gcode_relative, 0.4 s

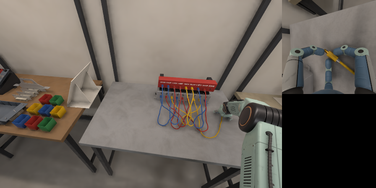R 718 -327 870, 54 -34 -77, -65 40 -64, 27, tips 0 -22 133, 19 10 132, -19 9 132. Base. Camera 52 222 1566, 75 11 -66, 14 -99 0

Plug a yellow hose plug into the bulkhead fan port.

G91 G1 X-1.8 Y1.4 Z3.0 A0.0 B0.0 C0.0 S28.4
M100 (index) -0.6 2.1 0.6
M100 (middle) -0.4 1.2 0.3
